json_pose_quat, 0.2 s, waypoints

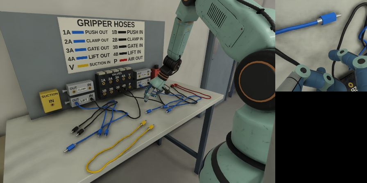R 503 -136 50, 32 39 -86, 56 66 50, 34, tips 0 28 102, 20 11 147, -20 11 147. Base. Camera -57 398 413, 72 -59 -37, -63 -77 -1
{"arm": {"position": [0.503, -0.136, 0.050], "rotation": [0.085, 0.330, 0.907, 0.246], "gripper": 0.034, "thumb": [0.000, 0.028, 0.102], "index": [0.020, 0.011, 0.147], "middle": [-0.020, 0.011, 0.147]}, "base": [0.000, 0.000, 0.000]}

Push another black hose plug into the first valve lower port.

{"arm": {"position": [0.505, -0.132, 0.066], "rotation": [0.088, 0.329, 0.906, 0.249], "gripper": 0.033, "index": [0.020, 0.011, 0.146]}}
